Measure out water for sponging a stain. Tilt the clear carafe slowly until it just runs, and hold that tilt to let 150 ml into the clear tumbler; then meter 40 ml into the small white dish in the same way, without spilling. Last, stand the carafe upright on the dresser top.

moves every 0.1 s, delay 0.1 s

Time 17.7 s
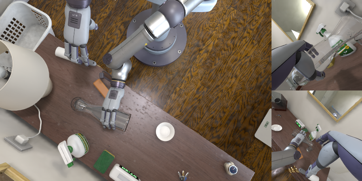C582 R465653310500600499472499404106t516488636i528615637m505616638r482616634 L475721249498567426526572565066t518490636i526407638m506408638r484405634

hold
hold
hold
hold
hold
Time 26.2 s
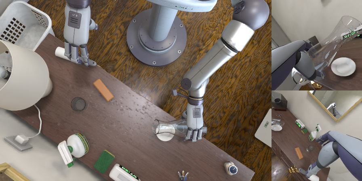C582 R465653310500600499472499404106t516488636i528615637m505616638r482616634 L564727238494588453491546588066t517490636i526407638m506408638r484405634

L533513493500499487500
L526513493499499488500
L521513492499499489500
L515512492499499491500
L512511493498499493500
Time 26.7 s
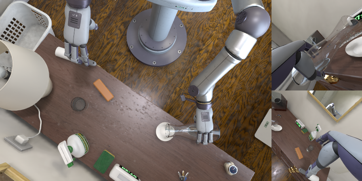C582 R465653310500600499472499404106t516488636i528615637m505616638r482616634 L579735233514587452499548588066t517490636i526407638m505408638r484405634

L507508495498499495500
L505506496
L503501498
L501500500500500499500
hold
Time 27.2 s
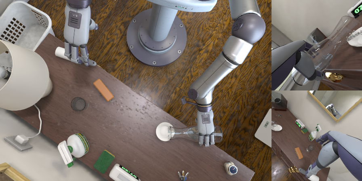C582 R465653310500600499472499404106t516488636i528615637m505616638r482616634 L582738231518585451501550587066t517490636i526407638m505408638r484405634

hold
hold
hold
L499498501500500499500
L498498501500500498500
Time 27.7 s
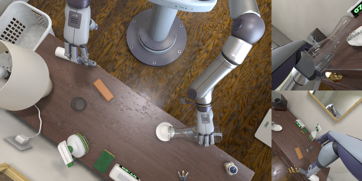C582 R465653310500600499472499404106t516488636i528615637m506616638r482616634 L582738231519585451501550587066t517490636i526407638m505408638r484405634

L498499501500500498500
L498500501500500498500
L498501502500500497500
L498501502
L498501501501500499500
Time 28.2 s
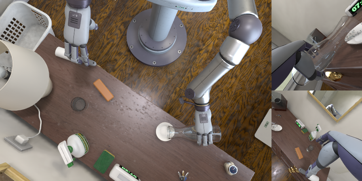C582 R465653310500600499472499404106t516488636i528615637m505616638r482616634 L581739232523584450503550586066t517490636i526407638m506408638r484405634

L498500501501500499500
L499499501500500499500
L499498501500500499500
hold
hold
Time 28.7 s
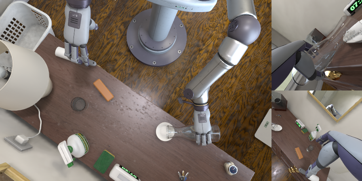C582 R465653310500600499472499404106t516488636i528615637m506616638r482616634 L580740232524584451504550587066t518490636i526407638m505408638r484405634

hold
L500498500500500499500
hold
hold
L500497501
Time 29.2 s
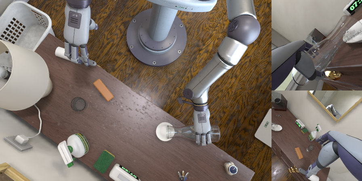C582 R465653310500600499472499404106t516488636i528615637m505616638r482616634 L580740232525583451505550587066t518490636i526407638m505408638r484405634

hold
hold
L499498500500500499500
hold
hold
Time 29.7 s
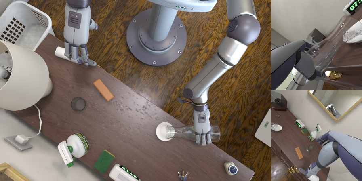C582 R465653310500600499472499404106t516488636i528615637m505616638r482616634 L580740232526583451505550586066t518490636i526407638m506408638r484405634

hold
hold
L500497501
L500497501500500499500
hold
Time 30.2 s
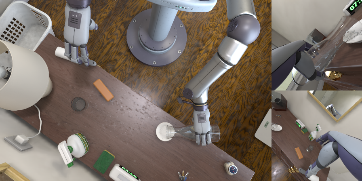C582 R465653310500600499472499404106t516488636i528615637m505616638r482616634 L580739232526583450505550586066t518490636i526407638m506408638r484405634

hold
hold
L499498500
hold
L499497501500500499500
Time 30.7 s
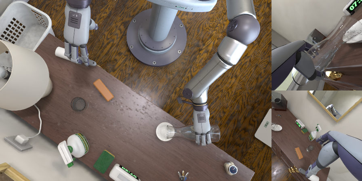C582 R465653310500600499472499404106t516488636i528615637m505616638r482616634 L580739232527583450506550586066t518490636i526407638m505408638r484405634

L500497501
hold
hold
hold
hold
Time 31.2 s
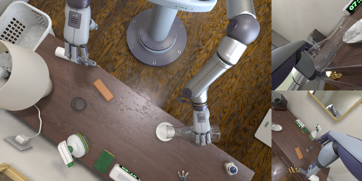C582 R465653310500600499472499404106t516488636i528615637m505616638r482616634 L580739232527582450506550586066t518490636i526407638m505408638r484405634

L499497500501500499500
hold
hold
L500498501
hold
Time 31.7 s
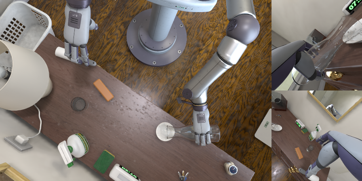C582 R465653310500600499472499404106t516488636i528615637m505616638r482616634 L580739232528582451507549587066t518490636i526407638m505408638r484405634

L500497501500500499500
hold
hold
L499498500
hold
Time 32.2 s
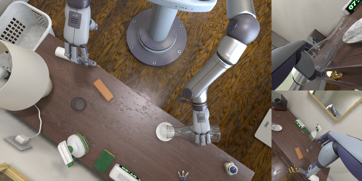C582 R465653310500600499472499404106t516488636i528615637m506616638r482616634 L580738232529582451507550587066t518490636i526407638m506408638r484405634

hold
hold
hold
hold
hold
